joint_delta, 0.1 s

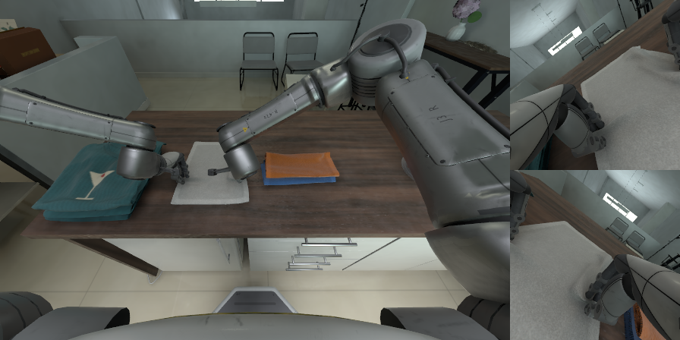R joints 102 24 -103 104 -128 66 -65, 552 63 869, 7 4 -100, 100 6 7, 7, tips 15 28 134, 25 51 134, 6 52 135, -11 58 131. L joints 99 73 -120 123 -145 45 -78, 550 275 869, 7 -4 -100, -100 2 -7, 13, tips 14 -24 134, 25 -52 135, 7 -54 135, -11 -53 132. Torso joints 684. Base. Head 0 49. Camera 130 1 1380, 66 0 -75, 0 -100 0

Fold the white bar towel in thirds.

R496496497499489503507493t505543481i494480489m499488493r500494500 L488498506501483505512487t504465489i495515493m499508495r500502500 T499 B500500500 E500500
